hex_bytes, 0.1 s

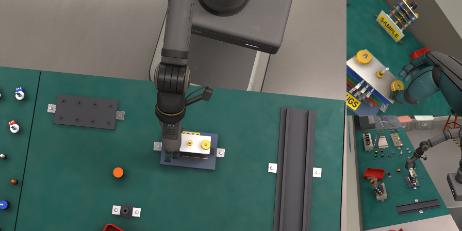R -10 1228 192, 0 100 0, -10 0 -99, 29, tips 12 17 105, 18 59 105, 3 58 105. Base. Camera 1344, -1 98 21, 100 1 0

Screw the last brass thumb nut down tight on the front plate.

7FA8027FD80080080055C8017A77F48008478008008477FF800800800
